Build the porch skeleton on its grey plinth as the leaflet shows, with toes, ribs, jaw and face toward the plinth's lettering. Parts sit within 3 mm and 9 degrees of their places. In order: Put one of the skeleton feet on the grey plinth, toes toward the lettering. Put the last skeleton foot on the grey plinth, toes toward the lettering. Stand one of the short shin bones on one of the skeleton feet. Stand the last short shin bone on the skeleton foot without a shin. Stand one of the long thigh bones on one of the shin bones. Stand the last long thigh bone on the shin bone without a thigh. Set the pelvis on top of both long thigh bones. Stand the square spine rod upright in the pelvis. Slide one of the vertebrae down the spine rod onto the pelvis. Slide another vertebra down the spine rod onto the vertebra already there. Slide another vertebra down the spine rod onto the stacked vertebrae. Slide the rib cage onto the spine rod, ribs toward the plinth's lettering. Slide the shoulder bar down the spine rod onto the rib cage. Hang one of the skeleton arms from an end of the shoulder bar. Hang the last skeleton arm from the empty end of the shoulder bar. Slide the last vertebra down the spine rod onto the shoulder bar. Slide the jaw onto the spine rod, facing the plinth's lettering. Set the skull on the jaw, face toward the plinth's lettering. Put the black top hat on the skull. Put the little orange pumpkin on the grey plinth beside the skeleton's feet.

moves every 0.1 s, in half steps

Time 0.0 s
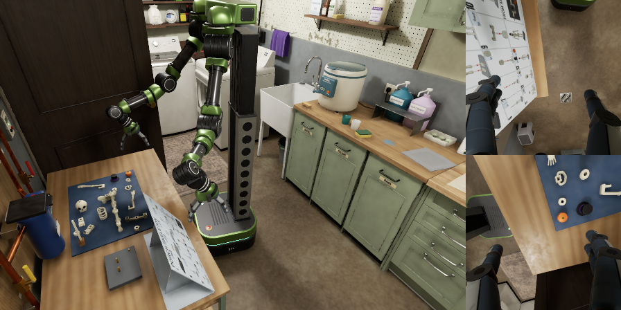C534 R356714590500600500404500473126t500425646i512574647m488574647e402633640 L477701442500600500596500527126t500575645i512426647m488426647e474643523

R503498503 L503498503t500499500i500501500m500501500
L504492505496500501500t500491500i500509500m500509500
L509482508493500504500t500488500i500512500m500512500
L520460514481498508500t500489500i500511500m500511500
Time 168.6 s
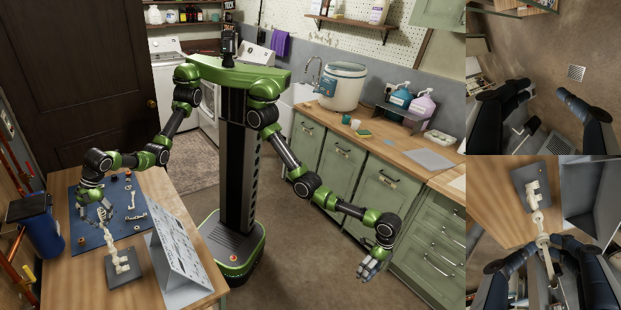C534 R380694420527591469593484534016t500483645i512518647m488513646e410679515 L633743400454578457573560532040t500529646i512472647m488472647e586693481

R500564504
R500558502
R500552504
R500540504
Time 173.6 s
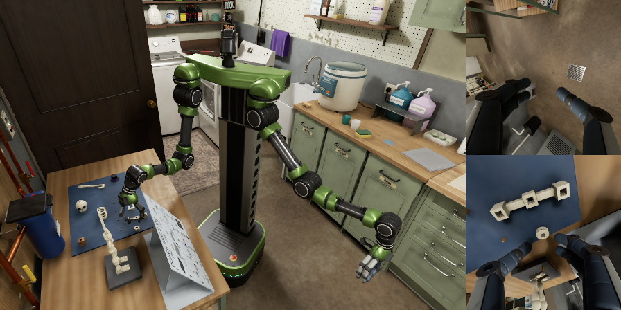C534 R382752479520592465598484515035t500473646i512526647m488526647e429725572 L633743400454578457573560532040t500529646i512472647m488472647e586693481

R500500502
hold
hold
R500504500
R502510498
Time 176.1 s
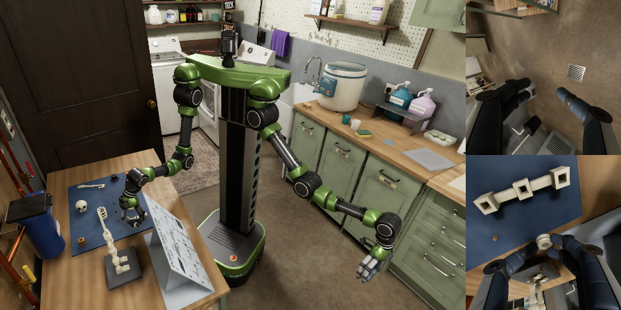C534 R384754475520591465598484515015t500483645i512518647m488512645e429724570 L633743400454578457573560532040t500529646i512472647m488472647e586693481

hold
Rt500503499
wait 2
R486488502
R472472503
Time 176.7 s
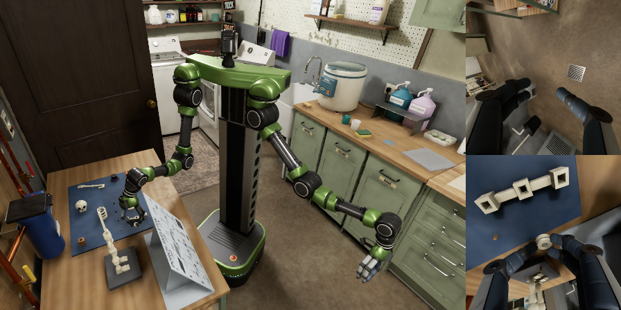C534 R383754475520591465598484515016t500483645i512518647m488513646e429724570 L633743400454578457573560532040t500529646i512472647m488472647e586693481

R450440497
R430410490
R417382482500498500500
R413366474
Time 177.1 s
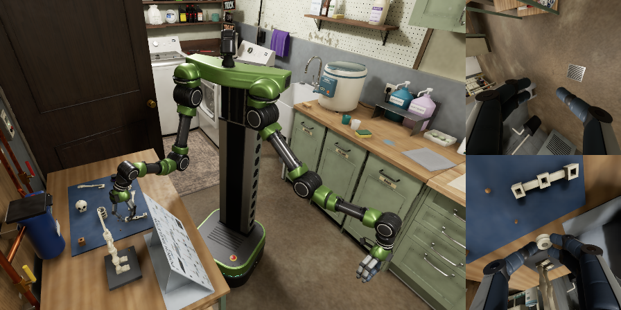C534 R374741473520591465598484515016t500483645i512518647m488513646e422721563 L633743400454578457573561532040t500529646i512472647m488472647e586693481

R417354466500496500500
R425348456
R436344448
R450344437500498500500
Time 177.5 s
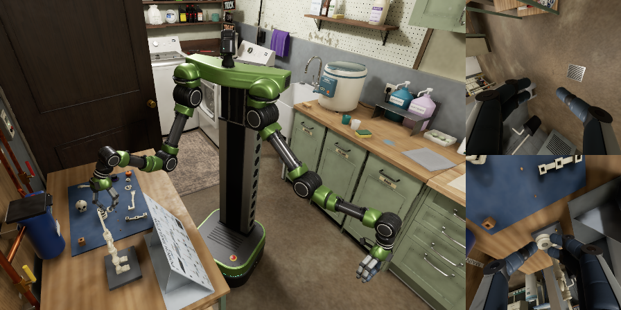C534 R361717466521591465597484517016t500483645i512518647m488513646e408710547 L633743400454578457573560532040t500529646i512472647m488472647e586693481

R470346427500496502500
R490350416
R513358404498496500500
R535366397
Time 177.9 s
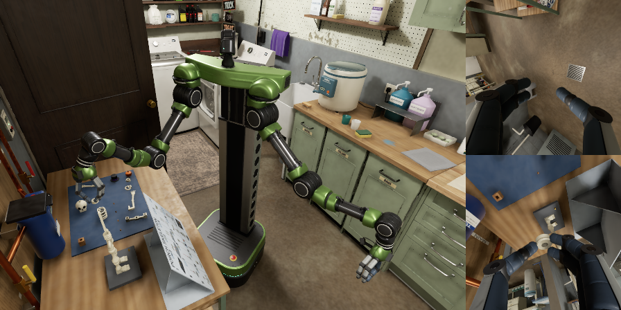C534 R358692452521592466597484519016t500483645i512518647m488513646e400693531 L633743400454578457573560532040t500529646i512472647m488472647e586693481

R555378390498498500500
R571390388
R583404390498498500500
R587420397498498500500
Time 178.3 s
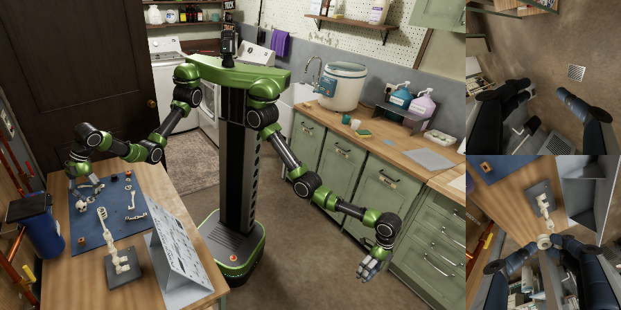C534 R368674433522591466597484520016t500483645i512518647m488513646e402675516 L633743400454578457573560532040t500529646i512472647m488472647e586693481

R578448418
R562474440498498502500
R537498467
R518512487
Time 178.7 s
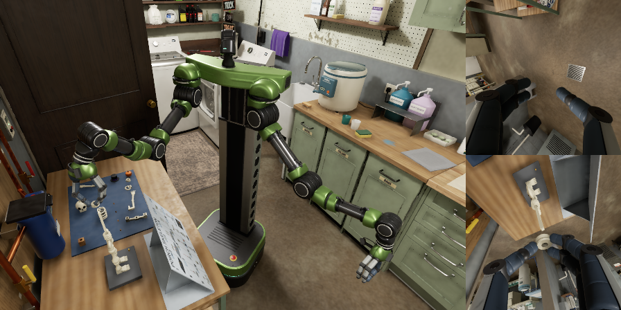C534 R379668421522591466597485521016t500483645i512518647m488513646e409666509 L633743400454578457573560532040t500529646i512472647m488472647e586693481

R506512498
hold
R500502502500500498500
R500500504
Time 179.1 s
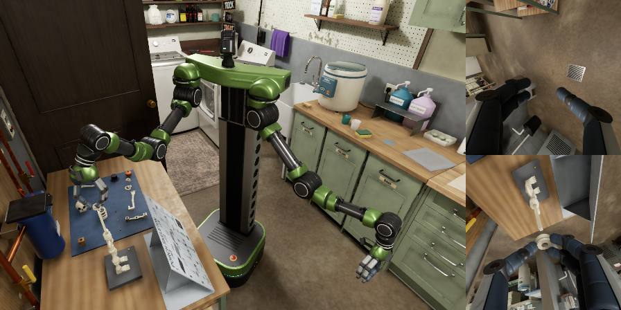C534 R380669421522591466597485521016t500483645i512518647m488513646e409667509 L633743400454578457573560532040t500529646i512472647m488472647e586693481

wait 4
R498498504
hold
hold
R500500506
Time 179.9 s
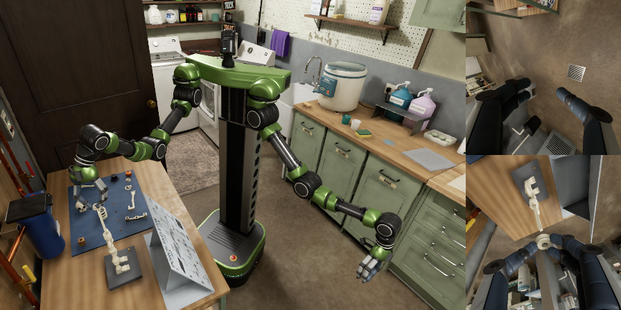C534 R380669421523591466596484521016t500483645i512518647m488513646e409667509 L633743400454578457573560532040t500529646i512472647m488472647e586693481

R500506506
R498510506
R498512504
R498514504
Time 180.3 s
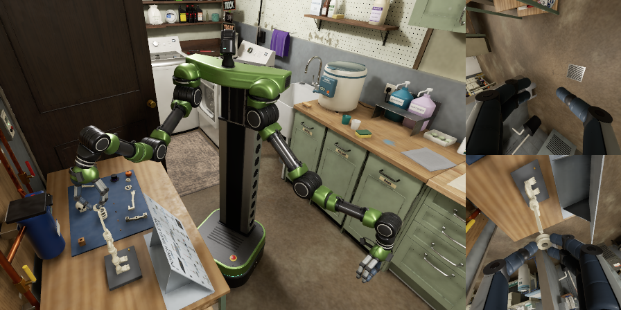C534 R380671421523591466596484521016t500483645i512518647m488513646e409668510 L633743400454578457573560532040t500529646i512472647m488472647e586693481

R498514504
R498514504
R498510504
R500508504
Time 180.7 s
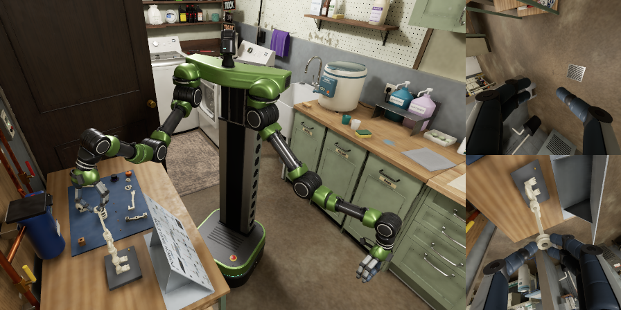C534 R380673421523591466596484521016t500483645i512518647m488513646e409669510 L633743400454578457573560532040t500529646i512472647m488472647e586693481

R500508504
R500508504
R500508504
R500508504
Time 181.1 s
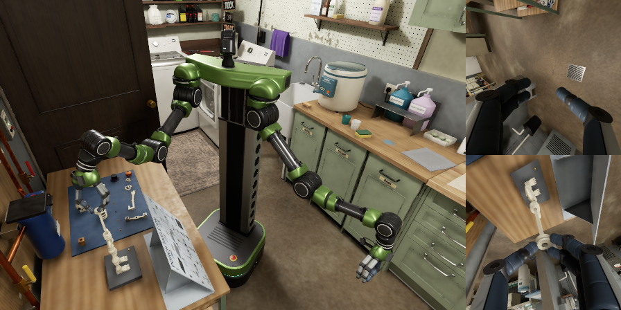C534 R380675421523591466596484521016t500483645i512518647m488513646e409670511 L633743400454578457573560532040t500529646i512472647m488472647e586693481

R498510504
R498510504
hold
hold
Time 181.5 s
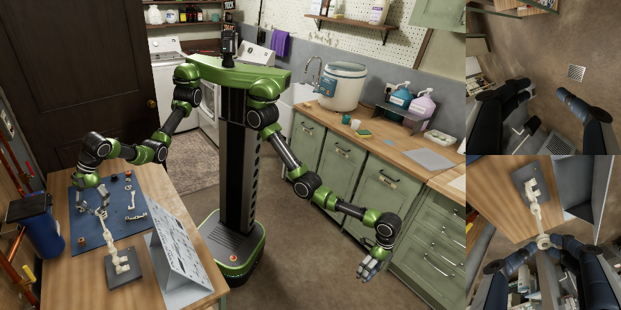C534 R380677421523591466596484521016t500483645i512518647m488513646e410672511 L633743400454578457573560532040t500529646i512472647m488472647e586693481

hold
R500504502
R502510502
R502516502
R502522502
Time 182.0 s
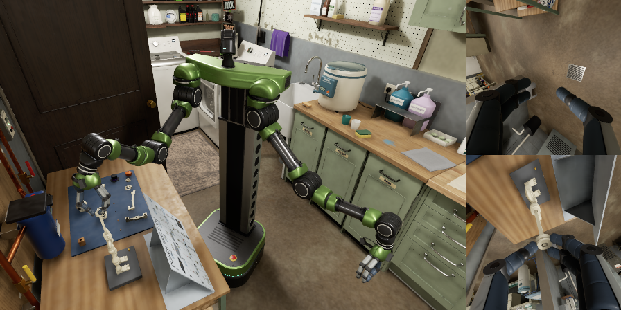C534 R380678421523591466596484521016t500483645i512518647m488513646e410672511 L633743400454578457573560532040t500529646i512472647m488472647e586693481

R500530502
R500540504502500500500
R500550504
R500558504
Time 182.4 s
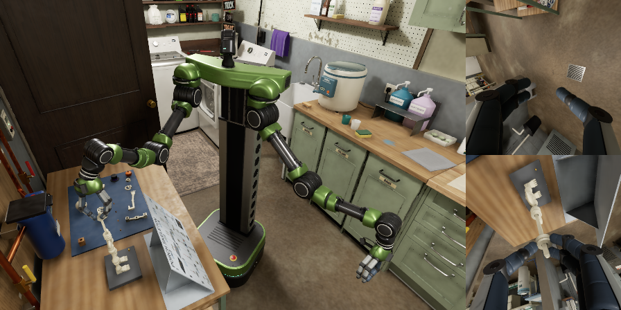C534 R380684421523592467596484521016t500483645i512518647m488513646e410676513 L633743400454578457573560532040t500529646i512472647m488472647e586693481

R500562504
R498564502
R498562502
R498558504
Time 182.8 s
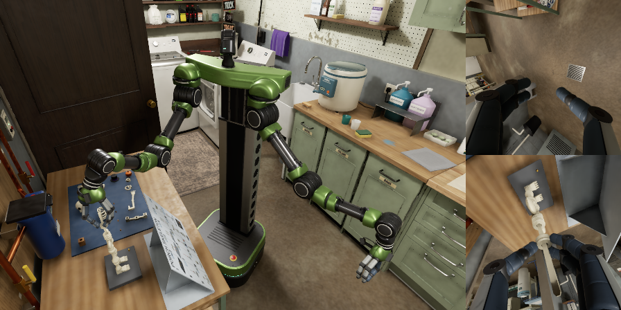C534 R380695421523592467596484521016t500483645i512518647m488513646e412681515 L633743400454578457573560532040t500529646i512472647m488472647e586693481

R500550504
R500540504
R500528504
R500520504
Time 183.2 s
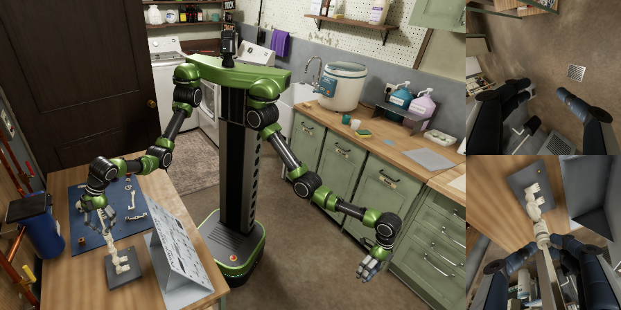C534 R380703421523592467596484521016t500483645i512518647m488513646e412684517 L633743400454578457573560532040t500529646i512472647m488472647e586693481

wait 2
Rt500504499
Rt500505498i500493498m500499499
Rt500507498i500492498m500498499
Ri500491498m500497499
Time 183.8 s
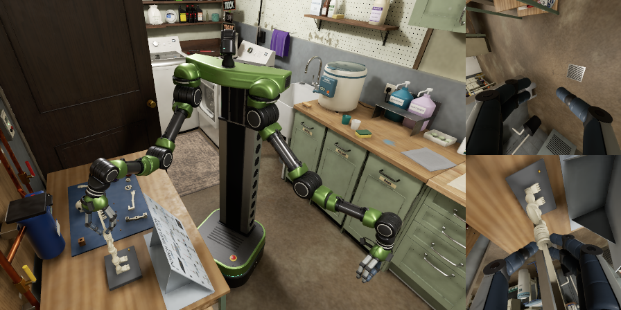C534 R380704421522592467596484521015t500484645i512518647m488513645e412685518 L633743400454578457573560532040t500529646i512472647m488472647e586693481

Rt500503499i500496499m500499500
Rt500499500i500499500m500501500
Rt500498500i500501499m500503500
Rt500497500i500503499m500504500
Rt500496500i500504500m500505501
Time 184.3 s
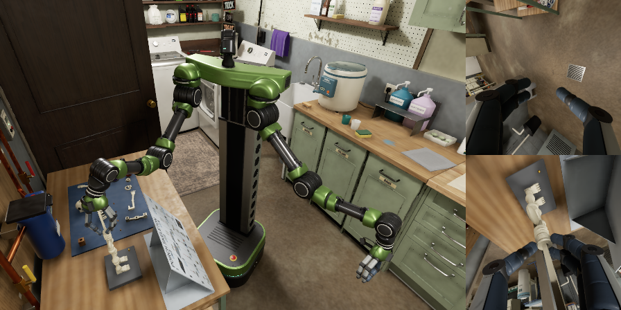C534 R380704421523592467596484521018t500482645i512520646m488514645e412685518 L633743400454578457573560532040t500529646i512472647m488472647e586693481

Rt500491500i500508500m500511501
Ri500506500m500513501
Rt500494501i500504500m500509501
hold
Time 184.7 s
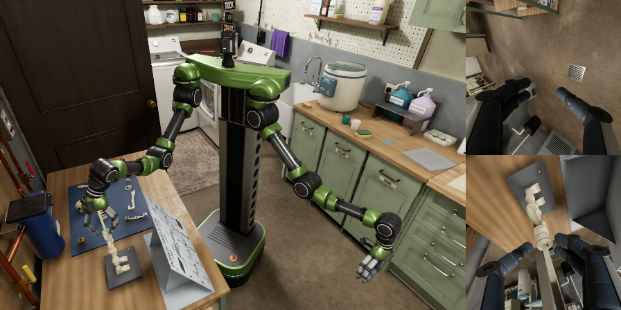C534 R380704421523592467596484521035t500474645i512526646m488525646e412685518 L633743400454578457573560532040t500529646i512472647m488472647e586693481

hold
R500494508
R501486518
R503476536496508494500t500492500i500508500m500508500
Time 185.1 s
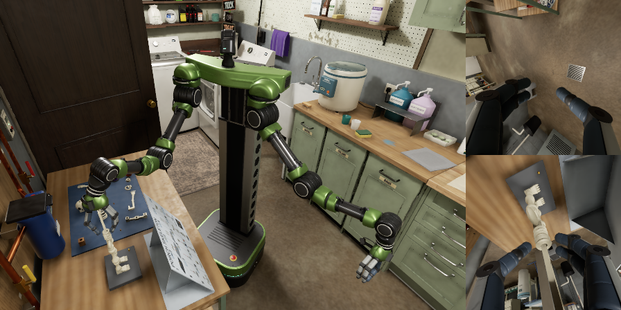C534 R380703422523592467596484521037t500473646i512526646m488526646e412685518 L633743400454578457573560532040t500529646i512472647m488472647e586693481

R510468556490520484500t500484500i500515500m500515500
R512472568481538471500
R512480568473556457500i500510500
R504492562468572447500
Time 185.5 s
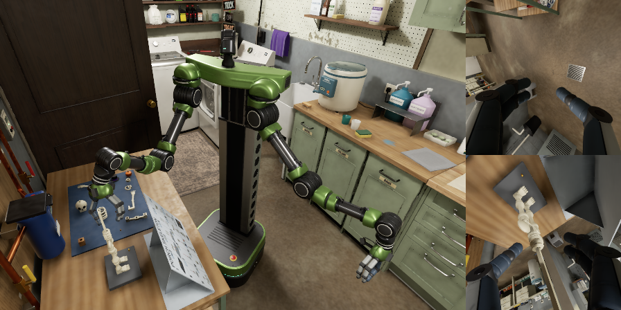C534 R382699432528582450595469501066t500458646i512540647m488540646e412693525 L633743400454578457573561532040t500529646i512472647m488472647e586693481

R494500556466582441500m500502500
R478502555468588437500
R466504555470590437500
R452504555472590437500
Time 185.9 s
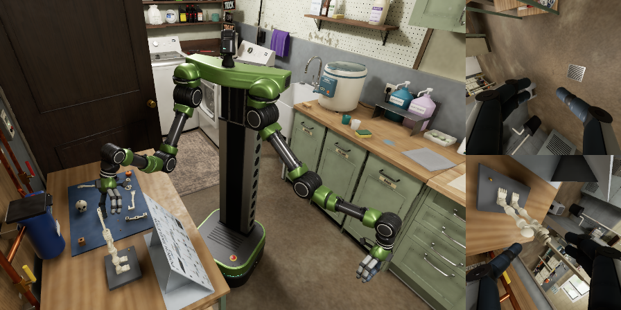C534 R379699440521561424569436468067t500457646i512541647m488541646e412704536 L633743400454578457573561532040t500529646i512472647m488472647e586693481

R440508558474592437500
R430512562476592437500
R422518566478592437500
R416526570482594436500
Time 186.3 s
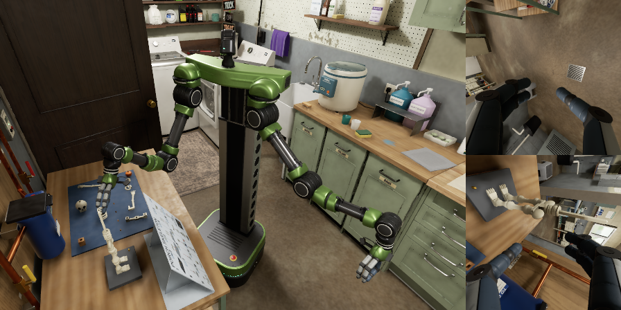C534 R367700449496546411520413454067t500457646i512542647m488541646e411711547 L633743400454578457573561532040t500529646i512472647m488472647e586693481

R414532574484594436500
R412540579488594436500
R412546583490594436500
R414552584492594434500
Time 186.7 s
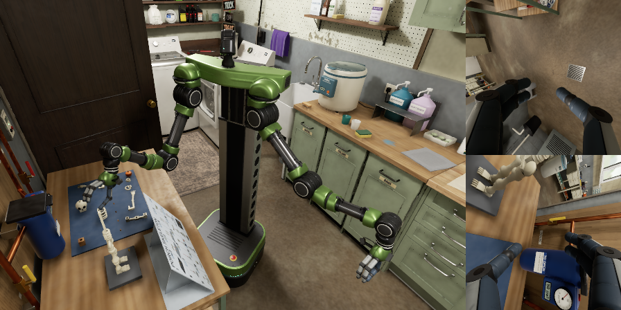C534 R352707462466547419464414465067t500457646i512542647m488541646e410715554 L633743400454578457573561532040t500529646i512472647m488472647e586693481

R418558586494594434500
R426562588498594434500
R434566588500594434500
R442570586504594434500
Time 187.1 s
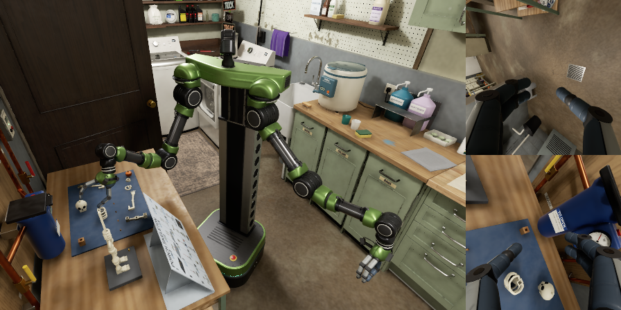C534 R339718476448563442424435498067t500457646i512542647m488541646e408716559 L633743400454578457573561532040t500529646i512472647m488472647e586693481

R450572581506594432500
R462570577508592432500
R472568571510590430500
R484564562512588430500
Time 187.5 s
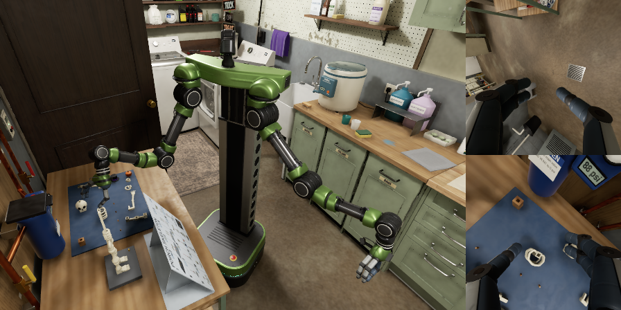C534 R333730489455585472414468540067t500457646i512542647m488541646e404715561 L633743400454578457573561532040t500529646i512472647m488472647e586693481

R492558554514588428500
R499556542516584430500
R503552530516578432500
R504548516514564444500
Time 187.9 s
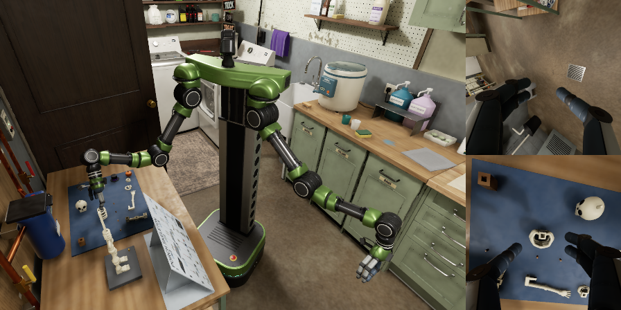C534 R333740496485599495434494575067t500457646i512542647m488542646e397711560 L633743400454578457573560532040t500529646i512472647m488472647e586693481

R502540506511546458500
R502530500505528474500
hold
R500506500500506496500
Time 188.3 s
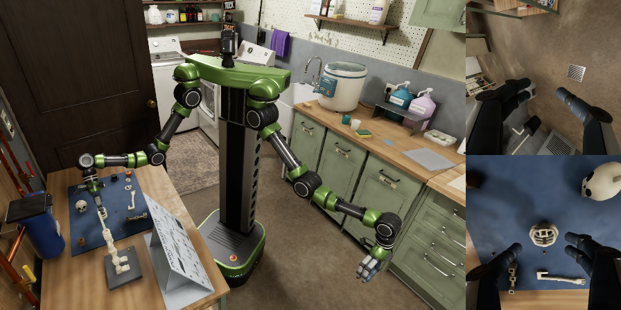C534 R334745496500600500447500585067t500457646i512542647m488542646e394708559 L633743400454578457573560532040t500529646i512472647m488472647e586693481

hold
hold
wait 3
R500500500
hold
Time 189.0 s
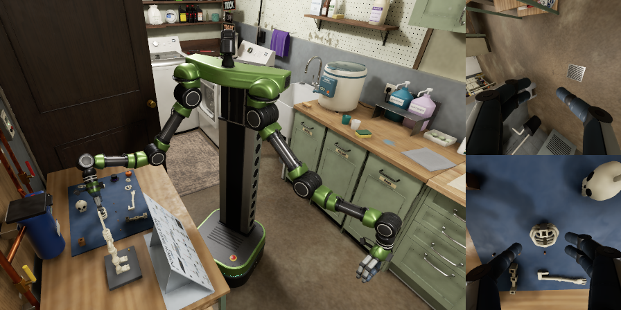C534 R334745496500600500448500585067t500457646i512542647m488542646e394708559 L633743400454578457573560532040t500529646i512472647m488472647e586693481

hold
hold
R500504502
R500510504
R500520504502498498500
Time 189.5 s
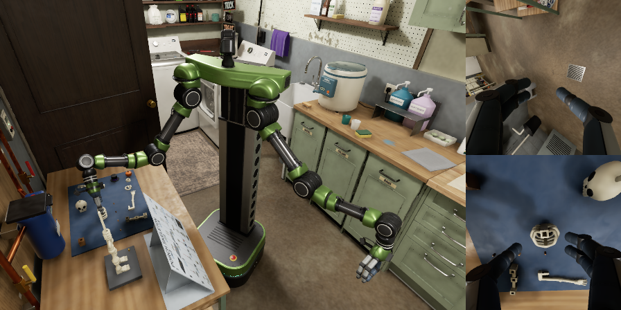C534 R334746495500600500448500585067t500457646i512542647m488542646e394708559 L633743400454578457573560532040t500529646i512472647m488472647e586693481

R498530504
R498536504
R498538504t500504500i500496500m500496500
R500530504t500512500i500488500m500488500
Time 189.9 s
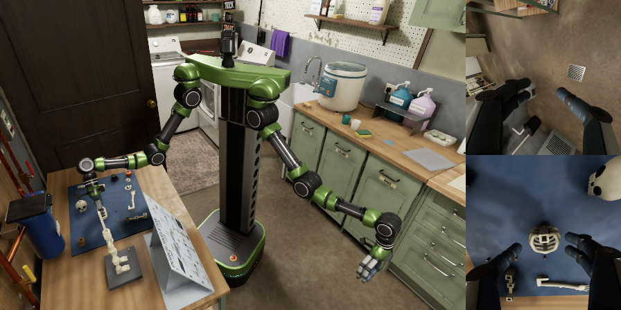C534 R334752496501600501447500585067t500457646i512541647m488541646e394709559 L633743400454578457573560532040t500529646i512472647m488472647e586693481

R500522504m500488500
Rt500504500i500497500m500497500
Rt500507498i500494499m500494499
Rt500514496i500489498m500489498
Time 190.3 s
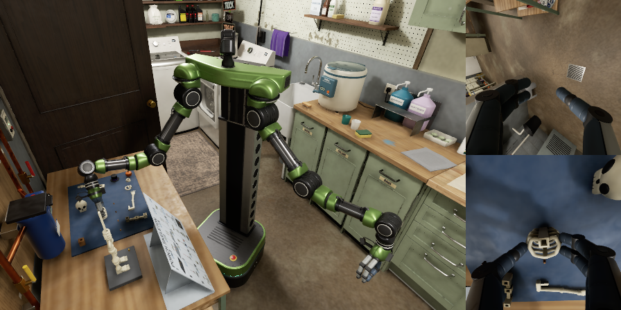C534 R334754496501600501447500585048t500467646i512532647m488532646e394709559 L633743400454578457573560532040t500529646i512472647m488472647e586693481

Rt500510498i500492499m500492499
Rt500505499i500494499m500496499
Rt500505500i500493499
Rt500506499m500495499
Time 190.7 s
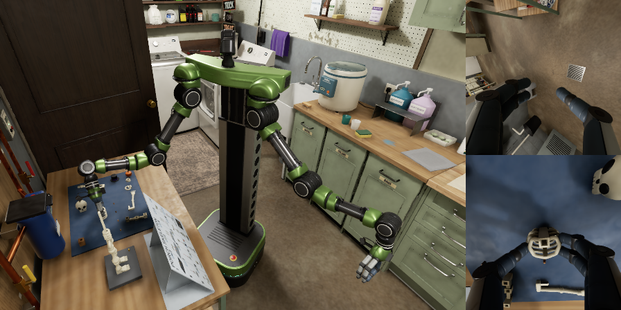C534 R334754496501600501447499585042t500471645i512531647m488529646e394709559 L633743400454578457573560532040t500529646i512472647m488472647e586693481

Rt500507498i500492498
R500494502t500509498i500491498m500493499
R500486502t500510498i500490498
R500472502t500510498i500489498m500492499
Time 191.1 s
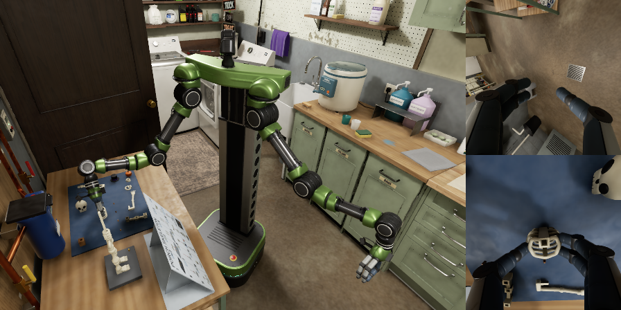C534 R334754496501600501447500585042t500471644i512531647m488528646e394709559 L633743400454578457573560532040t500529646i512472647m488472647e586693481

R498462502t500511497m500491498
R500462502t500512497i500488497
R498468502t500513497i500487497m500490498
Rt500513497i500486497m500489497
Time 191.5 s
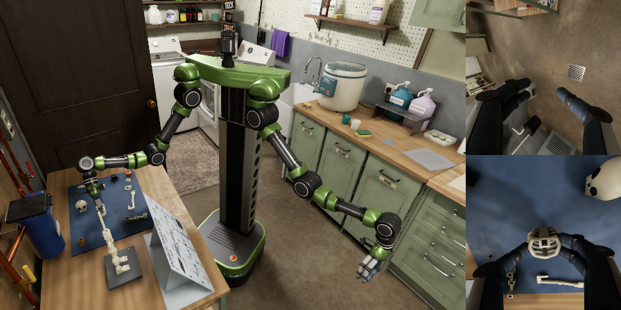C534 R334748496501600501447500585041t500472644i512531647m488528646e394708559 L633743400454578457573560532040t500529646i512472647m488472647e586693481

hold
R500496502t500512497i500487497m500490497
hold
Rt500511497i500488497
Rm500491498
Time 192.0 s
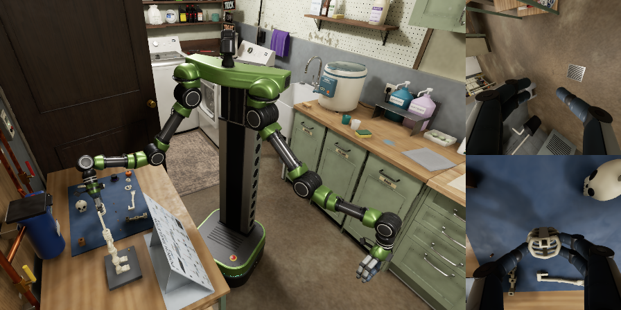C534 R334747496501600501447500585041t500472644i512531647m488528646e393708559 L633743400454578457573560532040t500529646i512472647m488472647e586693481

R502492500
R506480494
R513456482
R525426463
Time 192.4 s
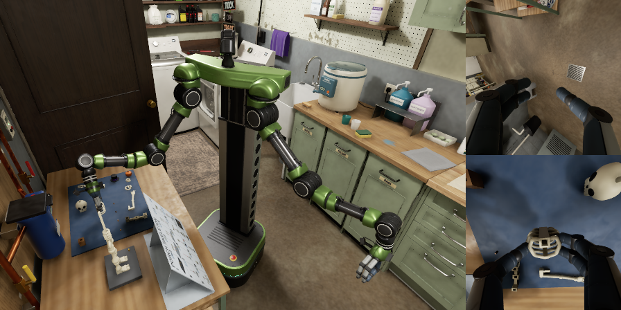C534 R335743494501600501447500585041t500472644i512531647m488528646e393708558 L633743400454578457573560532040t500529646i512472647m488472647e586693481

R537398447
R546380435
R552370426500502500500
R556366422
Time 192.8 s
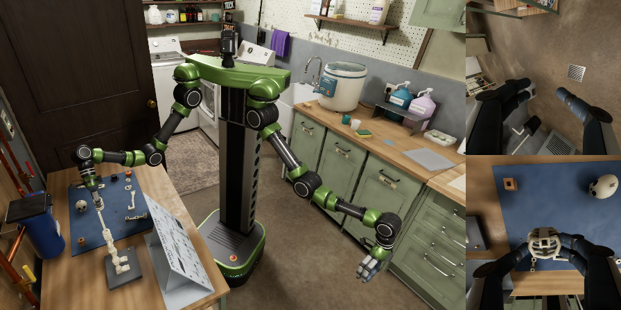C534 R343723483500600501447499585041t500472644i512531647m488528646e392703551 L633743400454578457573560532040t500529646i512472647m488472647e586693481

R558366420502502500500
R558368416
R560370414
R562374412500502500500
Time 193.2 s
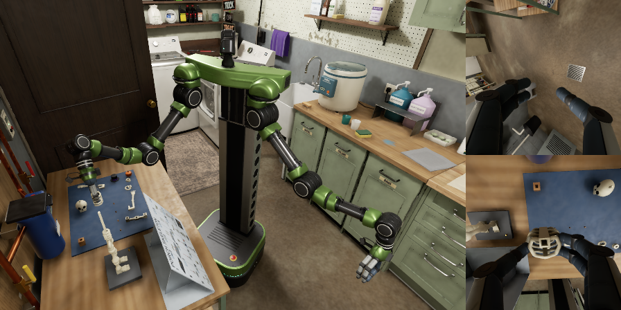C534 R352702468500600502448498585041t500472644i512531647m488528646e391694538 L633743400454578457573560532040t500529646i512472647m488472647e586693481

R565376410
R567380406500502500500
R569384402500502500500
R571388398
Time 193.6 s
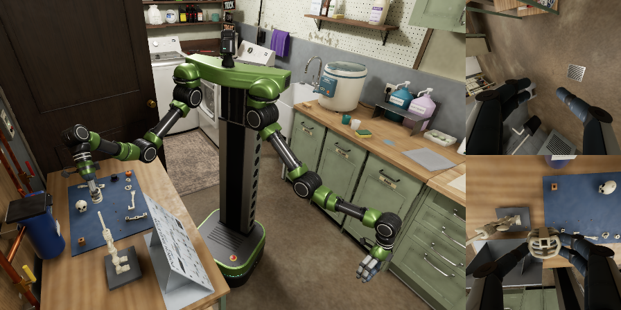C534 R364682452500600503449498586041t500472644i512531647m488528646e393680525 L633743400454578457573560532040t500529646i512472647m488472647e586693481

R573394396500502502500
R575400392
R575412394
R573430398500502502500
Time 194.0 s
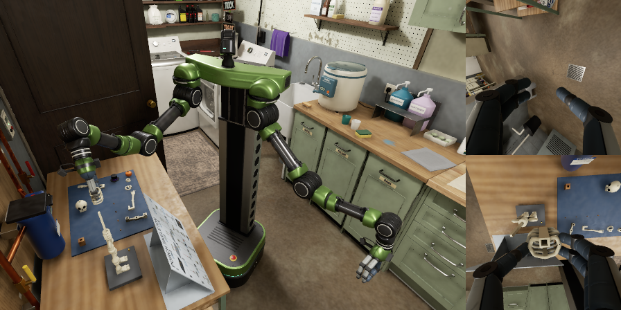C534 R376666433500600504449497586041t500472644i512531647m488528646e398661512 L633743400454578457573560532040t500529646i512472647m488472647e586693481

R564454412
R548478435
R529496461
R513502482
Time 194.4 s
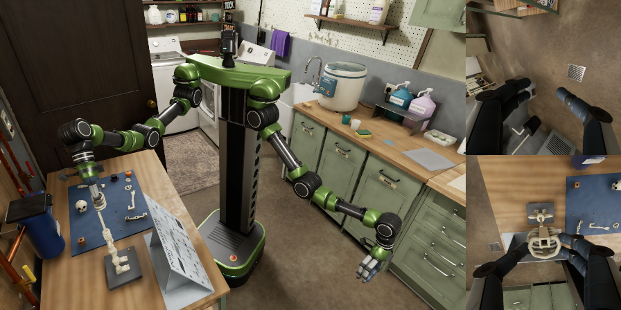C534 R384663422499600504450496587041t500472644i512531647m488528646e404648506 L633743400454578457573560532040t500529646i512472647m488472647e586693481

hold
hold
hold
hold
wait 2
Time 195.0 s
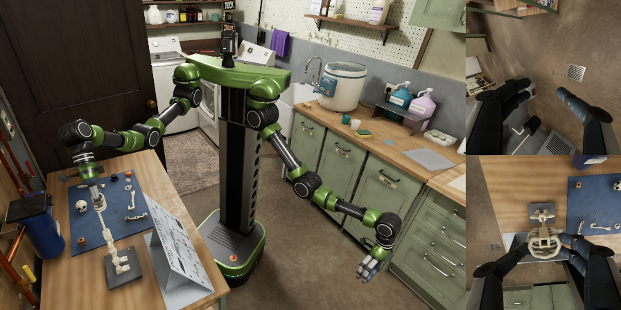C534 R384663422499600504450496587041t500472644i512531647m488528646e405648505 L633743400454578457573561532040t500529646i512472647m488472647e586693481

R498498506
hold
R500498506
hold
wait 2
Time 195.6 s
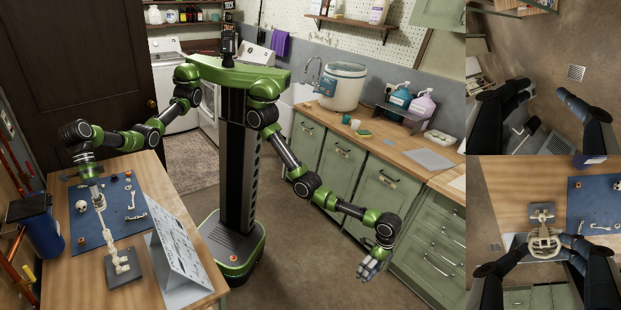C534 R384663422499600503450496587041t500472644i512531647m488528646e405648506 L633743400454578457573560532040t500529646i512472647m488472647e586693481

hold
R498502504
R498508506
R498512506
R498512506498502498500
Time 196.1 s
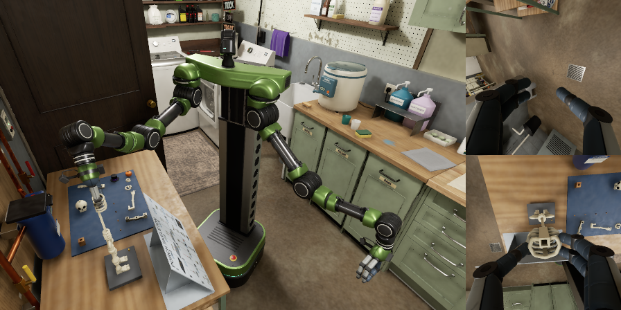C534 R384664422499600503450496587041t500472644i512531647m488528646e405649506 L633743400454578457573560532040t500529646i512472647m488472647e586693481

R498512504
R498514504
R498514504
R498512504
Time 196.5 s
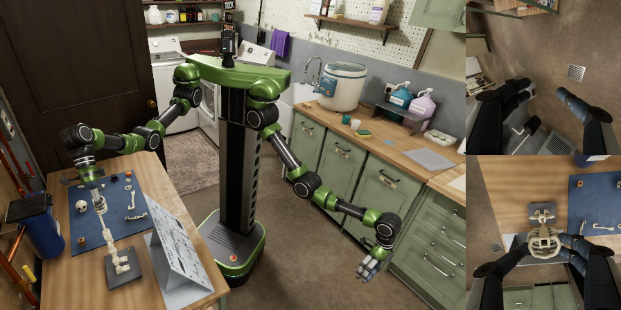C534 R384667422500600503451497587041t500472644i512531647m488528646e405652506 L633743400454578457573560532040t500529646i512472647m488472647e586693481

R498508504
R500506504
R500506506
R500508506
